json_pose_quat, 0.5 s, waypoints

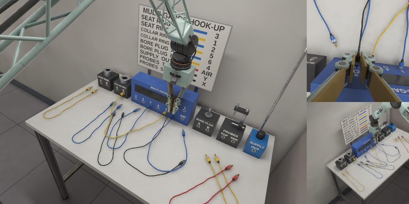R 932 -108 114, -1 0 -100, 0 100 0, 11. Base. Camera 193 -384 754, 70 37 -62, 52 -85 8
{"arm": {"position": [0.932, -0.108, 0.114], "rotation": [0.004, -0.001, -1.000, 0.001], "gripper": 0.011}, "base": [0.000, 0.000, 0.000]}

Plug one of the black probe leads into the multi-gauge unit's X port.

{"arm": {"position": [0.938, -0.106, 0.114], "rotation": [0.000, -0.002, -1.000, 0.001], "gripper": 0.000}, "base": [-0.001, 0.000, 0.000]}
